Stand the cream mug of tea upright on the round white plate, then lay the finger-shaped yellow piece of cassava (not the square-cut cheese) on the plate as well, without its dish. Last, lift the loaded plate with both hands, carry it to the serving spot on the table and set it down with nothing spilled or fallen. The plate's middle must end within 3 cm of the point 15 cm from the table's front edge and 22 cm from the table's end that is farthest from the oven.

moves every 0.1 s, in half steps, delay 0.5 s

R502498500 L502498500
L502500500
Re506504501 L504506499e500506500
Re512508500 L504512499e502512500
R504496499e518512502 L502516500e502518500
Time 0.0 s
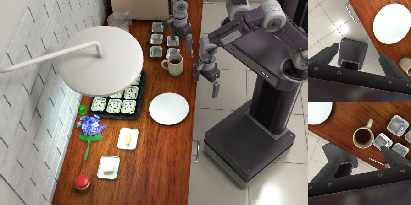C553 R510855605500600500438500578110e549737607 L535842523500600500438500578110e592746530

Re520516501 L502520500e500522500
Re522520501 L504526499e500528500
Re527524502 L504532499e502532500
Re529530502 L502536500e502538500
Re529532502 L502538500e500540500
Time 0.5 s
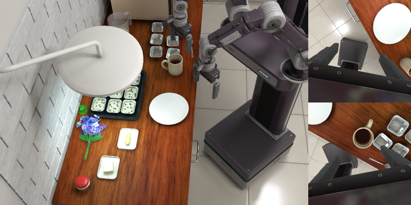C553 R509855605500600500438500578110e551739607 L535844523500600500438500578110e592749530

Re527534502 L502538500e500540500
Re527534502 L502540500e500540500
Re524536501 L502542500e500542500
Re522538501 L502542498e500542500
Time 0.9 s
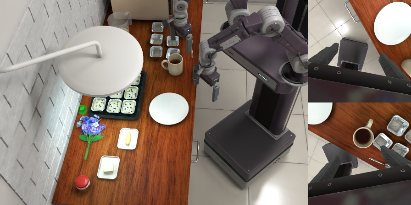C553 R510855605500600500438500578110e557744608 L535851523500600500438500578110e592756530

Re520538501 L502540498e502542500
Re520538501 L504538499e502540500
Re516536502 L504534499e502538500
Re512532500 L502530500e502532500
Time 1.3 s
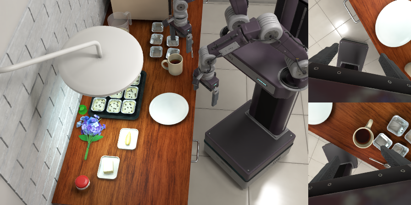C553 R510855605500600500438500578110e562751608 L535860524500600500438500578110e591765530

Re510526501 L500526500e500528500
Re506522501 L502522500e500522500
R502502500 L502516500e500516500
L502508500e500510500
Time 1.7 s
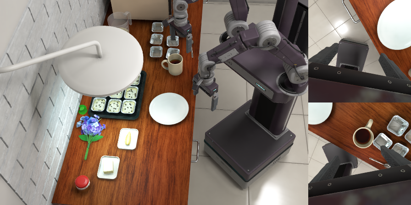C553 R510855605500600500438500578110e567759609 L535869523500600500438500578110e592773530

L502504500
hold
hold
hold
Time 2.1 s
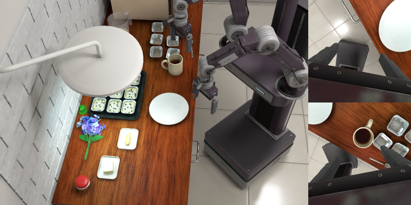C553 R510855605500600500438500578110e569764609 L535874523500600500438500578110e592778530

R498508498500510500500 L497508504518496512460
R494520499500520500500 L491516509536490525460
R492530499500528500500 L487516510543486533460
R490534499500534500500 L485514508541482535460
R488538502500538500500 L487512506537482533460
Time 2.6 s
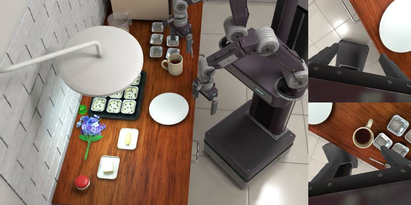C553 R510855605500600500438500578110e569764609 L535875523500600500438500578110e592779530

R486540502500538502500 L489512506530482530482
R488540502500538502500 L489510506526480529500
R488538502500536502500 L490510503522478527500
R490532501500534502500 L492508503520478526500
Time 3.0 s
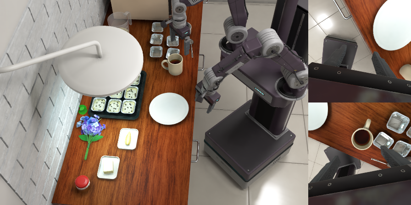C553 R508860605501600500451501587110e564765608 L533878526483596523435471570051e596777523

R492528501500530502500 L494508503517480524500
R494524501500524502500 L494508503515478524500
R496518501500518500500 L494508501513476524500
R498510500500510500500 L494508501509474525500
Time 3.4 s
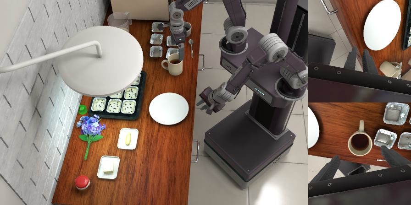C553 R505869605501600500478500597110e557767608 L530881527459582539435444551017e597778518

L494508501507472525500
L498508498505472522500
L499506496500474518500
L499502496500484512500
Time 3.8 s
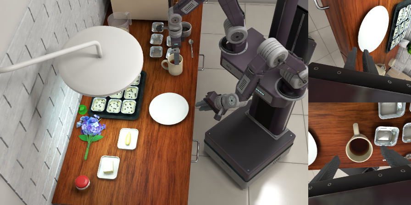C553 R503875605500600500498500600110e553768608 L528883528439569540440427533017e595780514

hold
hold
L502498500
hold
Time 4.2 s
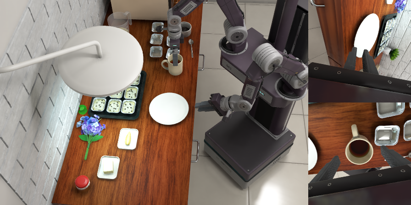C553 R502876605500600500501500600110e552768608 L527885528422555530448417518017e589785513

hold
R502498500
R504496499 L504498499
hold
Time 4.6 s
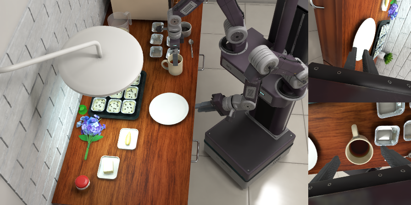C553 R503876605500600500501500600110e552768608 L527885528419553526450415516017e588786513

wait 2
R502524498
R500550498
R500562498
R500560500
R504552499
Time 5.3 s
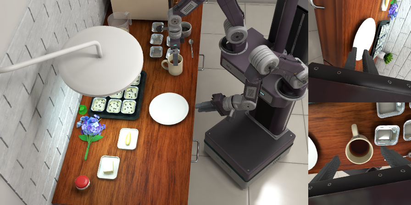C553 R503876605500600500501500600110e553768608 L527885528419553526450415516017e588786513

R504538499
R504520499
R502504500
hold
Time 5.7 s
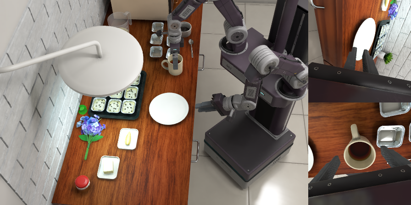C553 R502887605501600500501500600110e544772607 L527885528419553526450415516017e589786513

R502498500500500502460
R502498500500500502460
R502498500500500500460
R502498500500500500460
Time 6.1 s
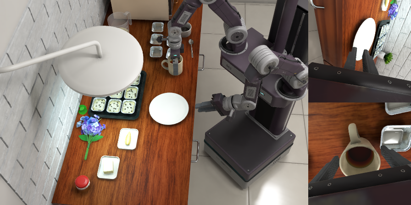C553 R503894605500600500501500600110e540774607 L527885528419553526450415516017e588786513

R502498500500500500460
R502498500500500500490
R502498500500500500490 L502498500
R502498500500500500490
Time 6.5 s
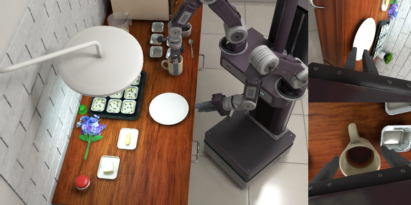C553 R503894605500600500501500600092e540774607 L527885528419553526450415516017e588786513

hold
hold
hold
hold
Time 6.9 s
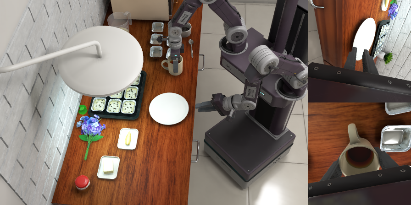C553 R503894605500600500501500600078e540774607 L527885528419553526450415516017e589786513

R501482492500498500500
R500466482500494500500
R500460470500486502500
R502460455500476502500
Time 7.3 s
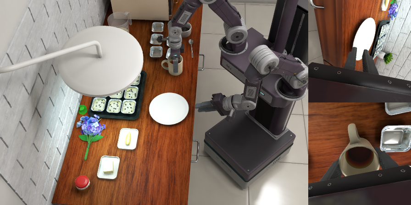C553 R503894605500600500501500600078e540774607 L527885528419553526450415516017e589786513

R499460432500468500500
R496464414500466500500
R495472402498466500500
R494478398498466500500
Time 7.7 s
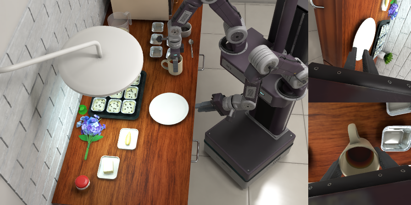C553 R502890602500600500498500600078e544772606 L527885528419553526450415516017e589786513

R496484396498468500500
R496490394498470500500
R496494394498468500500
R496498394498466500500
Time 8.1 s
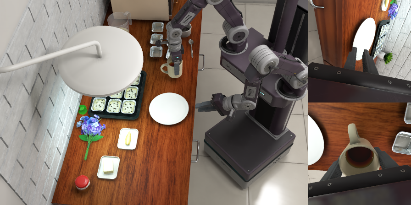C553 R501883587500600501475499597078e546772599 L527885528419553526450415516017e589786513

R496504398496466501500
R496508408496466503500
R496512426498468502500
R499514446498472500500
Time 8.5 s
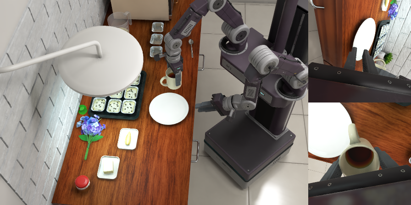C553 R500881565500600501453499588078e544775589 L527885528419553526450415516017e589786513

R499518464498482500500
R499520478498490500500
R500512488
hold
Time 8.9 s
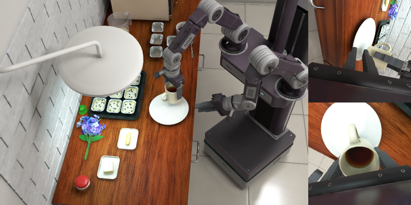C553 R498882545500600501433499574078e541782578 L527885528419553526450415516017e589786513

hold
hold
hold
R502508502
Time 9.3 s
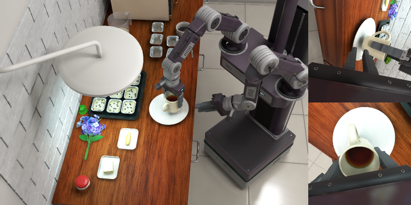C553 R498887538501600500424500565078e538786574 L527885528419553526450415516017e589786513

R502520502
R502522502
R502516500500500502524
R502506500
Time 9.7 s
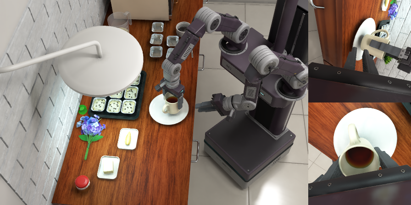C553 R498887537500600500424500565078e539786574 L527885528419553526450415516017e589786513

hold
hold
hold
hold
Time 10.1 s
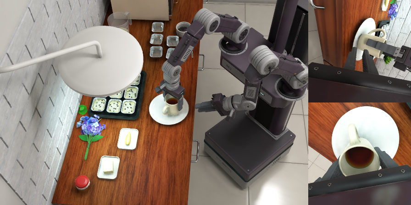C553 R498892537500600500424500565078e537788573 L527885528419553526450415516017e589786513

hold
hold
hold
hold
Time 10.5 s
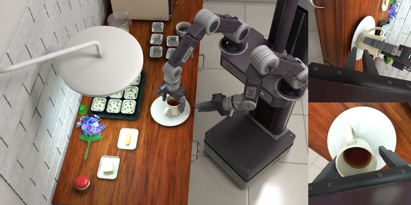C553 R498892537500600500424499565102e537788573 L527885528419553526450415516017e589786513

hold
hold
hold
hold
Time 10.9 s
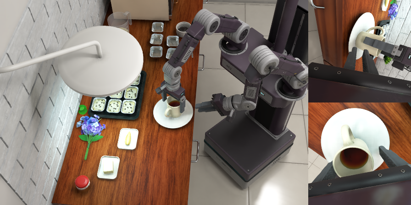C553 R498892537500600500424499565102e537788573 L527885528419553526450415516017e589786513

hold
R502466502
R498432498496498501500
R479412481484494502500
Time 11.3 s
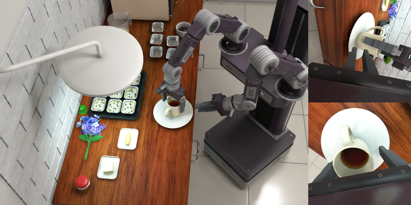C553 R498892537500600500424499565102e537788573 L527885528419553526450415516017e589786513

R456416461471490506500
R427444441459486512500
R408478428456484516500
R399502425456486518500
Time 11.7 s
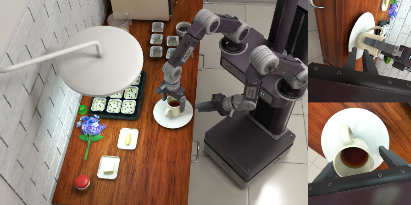C553 R498888537499600500424500565102e539785575 L527885528419553526450415516017e589786513

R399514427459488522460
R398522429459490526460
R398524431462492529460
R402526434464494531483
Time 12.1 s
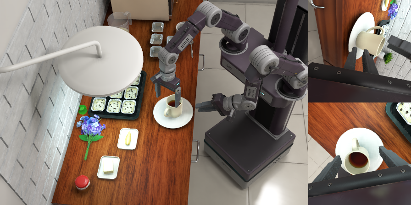C553 R487874528495597477419509558102e536785579 L527885528419552526450415516017e589786513

R409526440468496531500
R425522450473500528500
R442516461477502523500
R467508478486502516500
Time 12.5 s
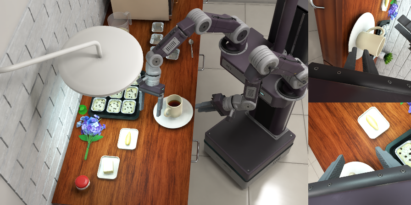C553 R465877512484585450412511547060e525798578 L527885528419553526450415516017e589786513

hold
R500500498
hold
hold
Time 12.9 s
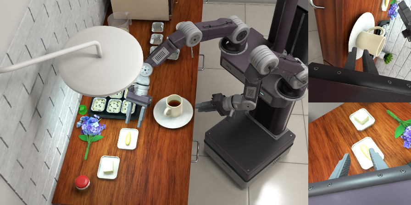C553 R447882501470569434410503543052e518812575 L527885528419553526450415516017e589786513

R501524492500500500503
R500550486500498500500
R497560480
R495556480
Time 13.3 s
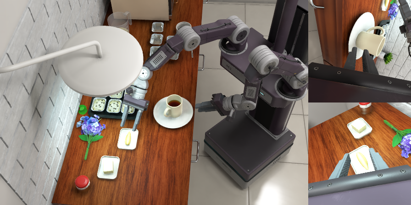C553 R444883499467564431410500543052e518814575 L527885528419553526450415516017e589786513

R496546486
R499534492
R499516496
R502504498
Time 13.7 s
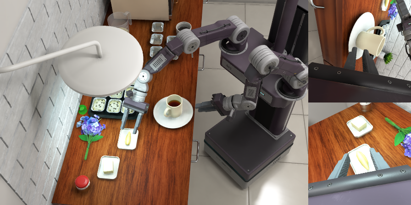C553 R444890497468565431409500542055e516823573 L527885528419553526450415516017e589786513

hold
R502498500500500500497
R502498502
hold
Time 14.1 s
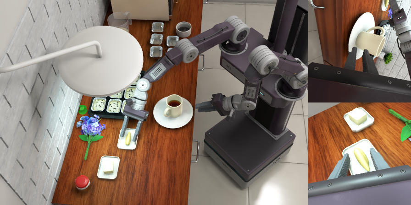C553 R442900494468565431409500542055e516833572 L527885528419553526450415516017e589786513

hold
R504496501500500500497
hold
R502498500500500500497
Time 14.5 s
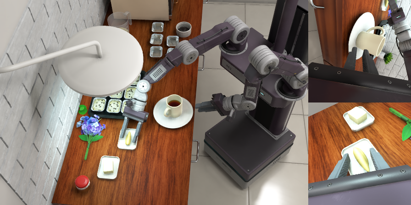C553 R442900494468565431409500542055e516834572 L527885528419553526450415516017e589786513

hold
R502498502500500500497
hold
R502498502498500502497
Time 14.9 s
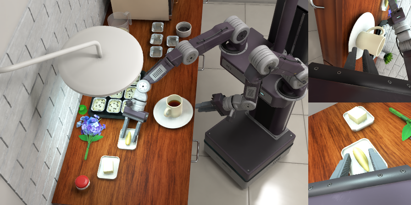C553 R442900494468565431409500542049e516833572 L527885528419553526450415516017e589786513

R504498501
R504498501500500500497
hold
R502498500500500500497
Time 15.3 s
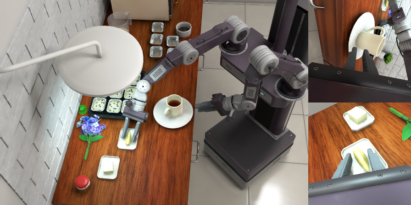C553 R442900494468565431409500542043e516834572 L527885528419553526450415516017e589786513

hold
R502498502500500500497
hold
R504498501500500500497
